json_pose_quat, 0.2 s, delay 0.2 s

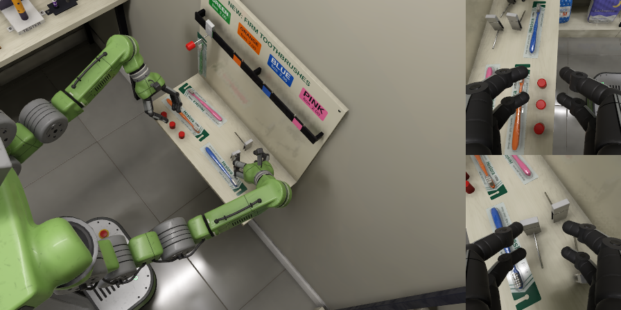R 658 -164 80, 28 66 -70, 90 -43 -5, 46, tips 18 -31 147, 18 31 147, -18 31 147, -18 -31 147. L 540 106 139, 13 -69 -72, -99 -7 -12, 36, tips 18 26 147, 18 -26 147, -18 -26 147, -18 26 147. Base. Camera 176 -468 1389, 32 24 -92, 76 -64 10
{"right": {"position": [0.658, -0.164, 0.080], "rotation": [0.227, -0.784, -0.483, -0.317], "gripper": 0.046, "thumb": [0.018, -0.031, 0.147], "index": [0.018, 0.031, 0.147], "middle": [-0.018, 0.031, 0.147], "ring": [-0.018, -0.031, 0.147]}, "left": {"position": [0.540, 0.106, 0.139], "rotation": [0.214, 0.661, -0.649, 0.310], "gripper": 0.036, "thumb": [0.018, 0.026, 0.147], "index": [0.018, -0.026, 0.147], "middle": [-0.018, -0.026, 0.147], "ring": [-0.018, 0.026, 0.147]}, "base": [0.000, 0.000, 0.000]}

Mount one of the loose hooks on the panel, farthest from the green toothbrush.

{"right": {"position": [0.650, -0.164, 0.066], "rotation": [0.278, -0.696, -0.572, -0.334]}, "left": {"position": [0.539, 0.106, 0.139], "rotation": [0.214, 0.661, -0.649, 0.311], "gripper": 0.037}}
